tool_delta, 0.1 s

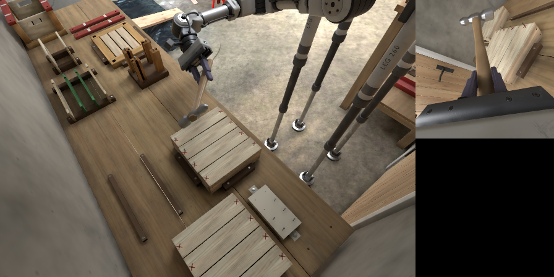R -45 523 560, 34 31 -89, -74 67 -5, 29. Base. Camera 686, -6 84 54, 100 7 0

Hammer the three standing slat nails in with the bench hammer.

R504496498509508514471 B500500500
